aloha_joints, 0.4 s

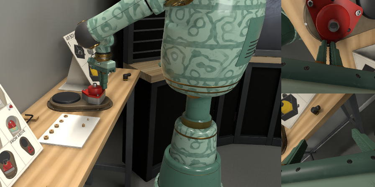R joints -27 64 -25 119 -16 -23 -75, 324 -306 954, 73 29 -62, 4 -92 -39, 110. L joints 57 23 -87 86 87 -94 -6, 417 96 936, -1 1 -100, 99 -16 -1, 8. Torso joints 503. Base. Camera -426 1113 1422, 50 -79 -37, -84 -55 4
[1.002, 0.403, -1.510, 1.500, 1.525, -1.641, -0.104, 0.08, -0.467, 1.125, -0.436, 2.074, -0.273, -0.395, -1.306, 1.00, 0.503, 0.000, 0.000, 0.000]

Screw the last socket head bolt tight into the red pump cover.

[1.010, 0.403, -1.517, 1.505, 1.527, -1.641, -0.581, 0.00, -0.468, 1.125, -0.436, 2.073, -0.274, -0.394, -1.306, 1.00, 0.503, 0.000, 0.000, 0.000]
